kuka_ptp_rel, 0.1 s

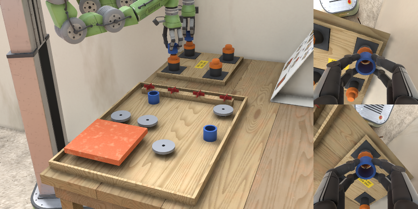R joints -31 13 67 30 124 143 43, 520 65 939, 0 -1 -100, -37 93 -1, 25, tips 18 -20 146, 18 21 146, -18 20 146, -18 -20 146. L joints 6 20 62 27 127 138 21, 610 252 937, 0 0 -100, 17 98 0, 24, tips 19 19 146, 18 -20 146, -18 -21 146, -18 20 146. Torso joints 689. Base. Camera 454 -1638 1515, -1 89 -46, 100 -1 -5

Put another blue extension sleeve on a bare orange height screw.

R: PTP_REL {A1 0.10, A2 0.05, A3 -0.62, A4 0.33, A5 0.38, A6 -0.49, A7 0.28}
R: GRIP(10.3)
L: PTP_REL {A1 -0.16, A2 0.32, A3 -0.73, A4 0.17, A5 0.31, A6 -0.43, A7 0.47}
L: GRIP(8.8)
L: SET_index({index_x 0.0, index_y 0.0, index_z 1.0})
L: SET_middle({middle_x 0.0, middle_y 0.0, middle_z 1.0})
